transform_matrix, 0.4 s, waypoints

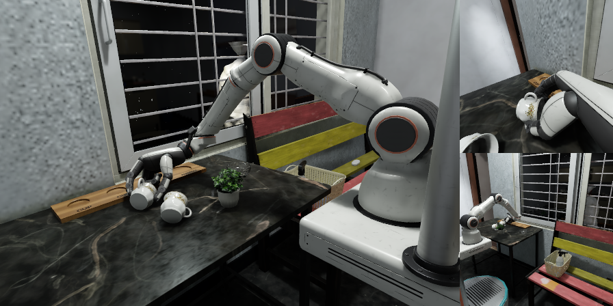R 674 322 338, -41 62 -67, 73 66 17, 56, tips 21 26 177, 34 105 178, 9 101 178, -14 57 87, -30 57 78. Base. Camera -154 637 716, 74 -60 -29, -64 -76 -6
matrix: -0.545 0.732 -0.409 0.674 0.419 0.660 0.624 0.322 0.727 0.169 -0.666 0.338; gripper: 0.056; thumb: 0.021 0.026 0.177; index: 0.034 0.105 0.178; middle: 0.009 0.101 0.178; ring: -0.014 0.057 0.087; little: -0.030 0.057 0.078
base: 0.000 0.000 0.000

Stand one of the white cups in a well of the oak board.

matrix: -0.545 0.732 -0.409 0.674 0.419 0.660 0.624 0.323 0.727 0.169 -0.666 0.347; gripper: 0.041; thumb: 0.022 0.042 0.174; index: 0.033 0.095 0.177; middle: 0.008 0.095 0.176; ring: -0.015 0.059 0.081; little: -0.030 0.059 0.074
